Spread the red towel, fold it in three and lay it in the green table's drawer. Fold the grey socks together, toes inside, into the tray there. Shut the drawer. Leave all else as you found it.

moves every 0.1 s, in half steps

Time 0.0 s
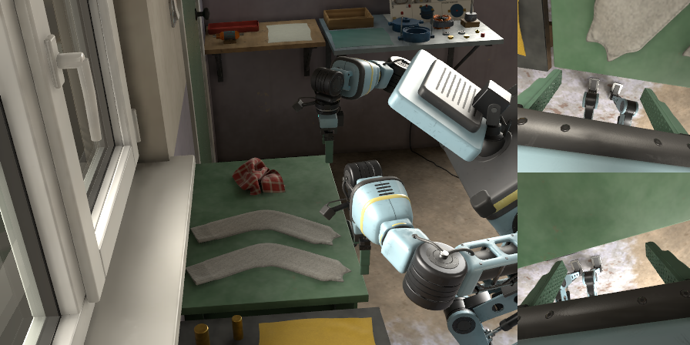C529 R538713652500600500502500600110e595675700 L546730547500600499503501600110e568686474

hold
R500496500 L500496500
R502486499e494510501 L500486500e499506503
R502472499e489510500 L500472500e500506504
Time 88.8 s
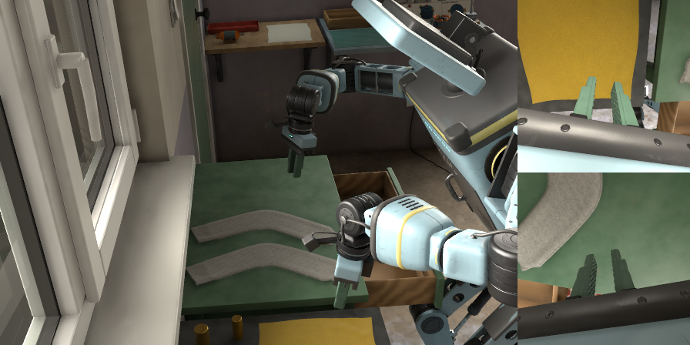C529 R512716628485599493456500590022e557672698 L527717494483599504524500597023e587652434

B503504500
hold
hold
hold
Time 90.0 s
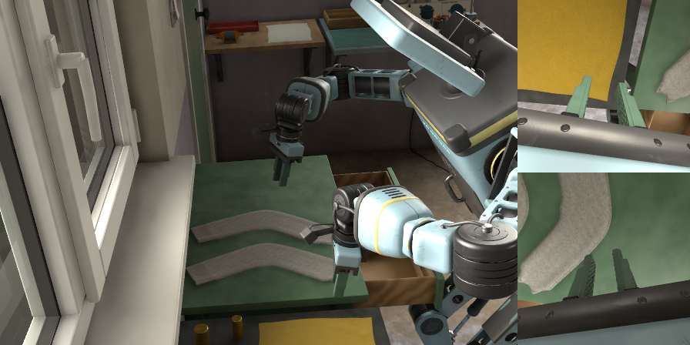C529 R500719620479597491458499591026e549675691 L527719508485599502503498600035e574651441

R428514462495504511500 L505514599505462494500
R428514460495506511500 L505516599505462494500
R428512458495506511500 L505516599505462494500e429504579
R428512458497504512500e469506452 L505514599505462494500e435502581
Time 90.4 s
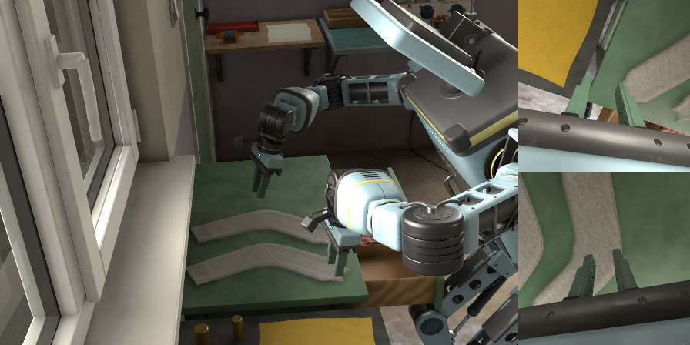C529 R484722611471595489462500592026e542679681 L528722530489599501475496597035e557651456

R430512460497504512500e471504453 L505514599505462494500e440508586
R428512460497504512500e473506451 L505514599505462494500e448514587
R428514460495504511500e473510449 L507514599505462494500e454516590
R428512460495506511500e476508447 L505514599504462496500e460516590
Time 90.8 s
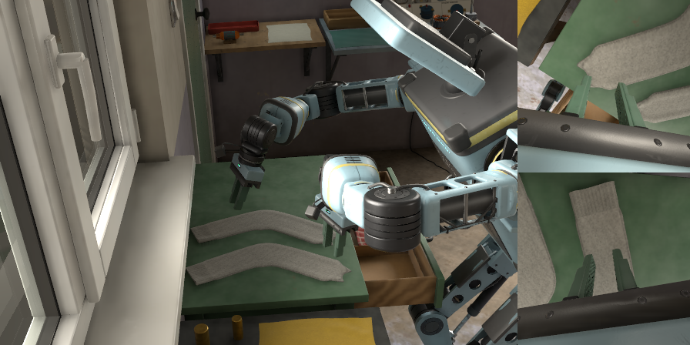C529 R469725602464592487465500594026e536680670 L530725551492600501449495586035e545653475

R430512460497506512500 L506514597502464496500e468518589
R430510460496504514500 L506514597503464494500e474518590
R434512463497504512500 L506514593505464494500
R439512467497504510500 L507514585504468496500
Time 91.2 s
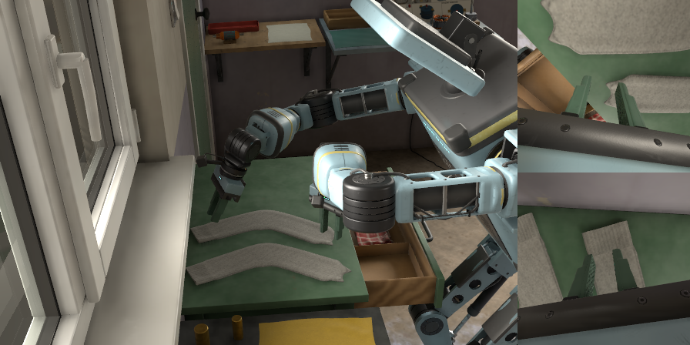C529 R454728594456589486468500595026e531682657 L531729572496600501427496569035e540658495

R452502475497502508500 L503506563504476498500
R471502485497502506500 L502506538502486498500
R487500493 L500504518
L499500506500498500500
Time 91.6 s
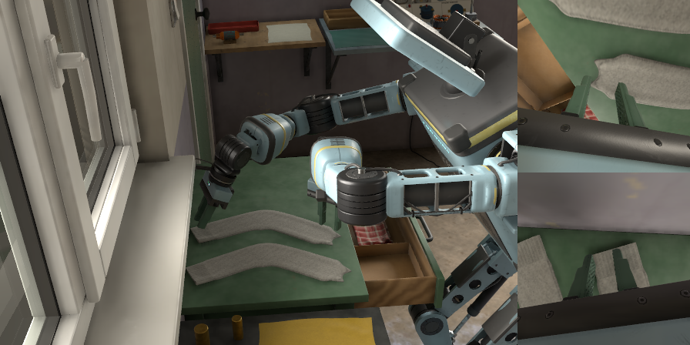C529 R447728590453587485470500595026e529682650 L532730582497600502419496559035e539660504

hold
hold
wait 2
L502500500
hold
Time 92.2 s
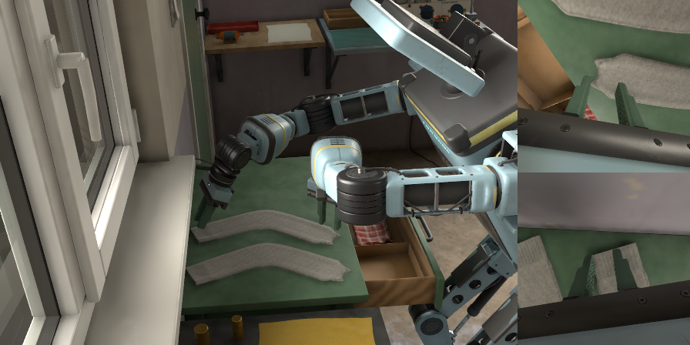C529 R447728590452587485470500595026e530682650 L532730582497600502419496559035e539660504

hold
hold
R500512500 L500516500
R502528502 L498532502
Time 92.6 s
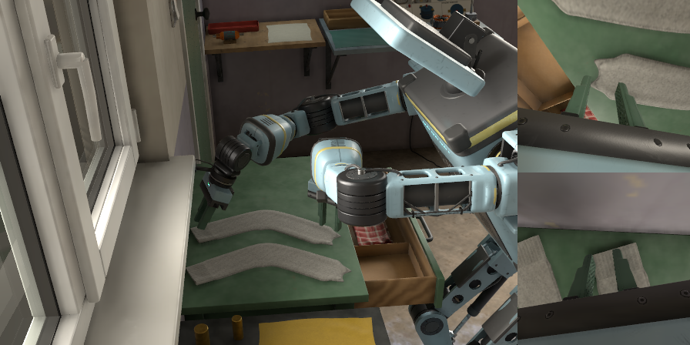C529 R447729590452587485470500595026e530682650 L532731582497600502419496559035e539661504

R502542502 L496544504
R502544502 L496546504500500502500e501522508
R502538500 L498538502e501516506
R502524500 L500526500e500508502
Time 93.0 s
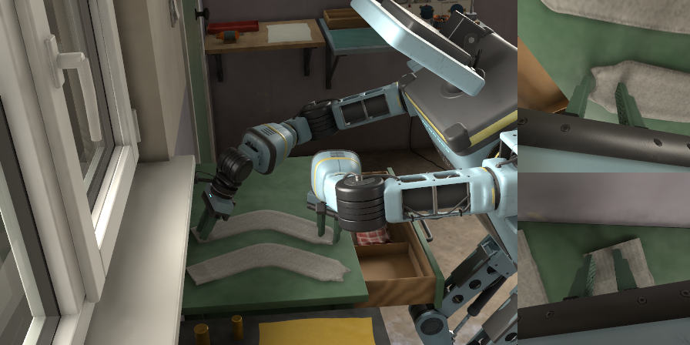C529 R447738590452587485470500595026e531686649 L531740583496600502419495559035e539665506

R500512500 L500514500
R500508500 L500504500500500500497
L500506500500500498496
hold
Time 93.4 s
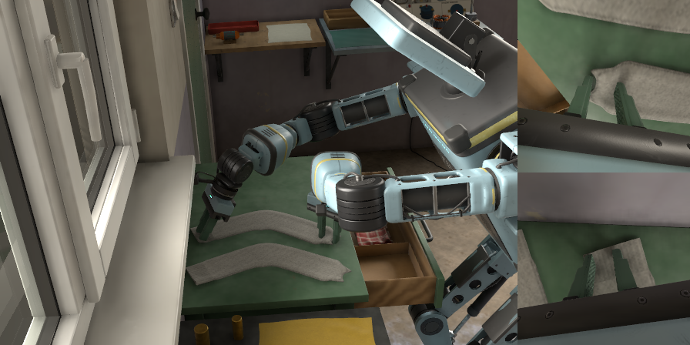C529 R447738590452586485470500595025e531687649 L531741583496600503419495559031e539666506

L500506498500500500503
hold
hold
R500508500498504500490 L498506500500502498490
